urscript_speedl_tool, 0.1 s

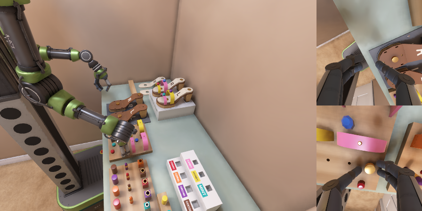R -153 699 453, 1 100 0, 53 0 -85, 32, tips 0 -25 145, 12 24 147, -12 25 146. L -351 602 874, 0 100 0, 97 0 -23, 27, tips 0 23 145, 12 -22 146, -12 -22 146. Base. Camera 1539, 3 64 77, 100 -5 0

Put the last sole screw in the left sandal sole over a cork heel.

speedl(in_tool([0.000, 0.000, 0.000, 0.00, 0.00, 0.00]), a=5) # right
rq_move(226) # right
set_thumb([0.000, 0.080, 0.000]) # right
set_index([0.000, -0.080, 0.000]) # right
set_middle([0.000, -0.080, 0.000]) # right
speedl(in_tool([0.000, 0.000, 0.000, 0.00, 0.00, 0.00]), a=5) # left
rq_move(200) # left
set_thumb([0.000, 0.000, 0.000]) # left
set_index([0.000, 0.000, 0.000]) # left
set_middle([0.000, 0.000, 0.000]) # left
set_base([0.000, 0.000, 0.00])
